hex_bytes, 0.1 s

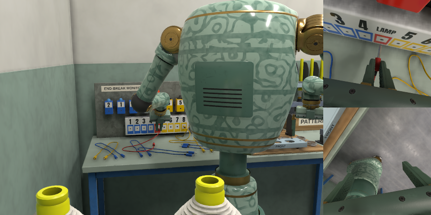R 634 337 1250, 0 100 0, 89 0 -45, 110. L -21 401 1658, -7 87 49, 99 1 14, 11. Base. Camera 470, 0 17 99, 100 1 0

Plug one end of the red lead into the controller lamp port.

8008008008008008000008278038187FF8127FFFFF800800800
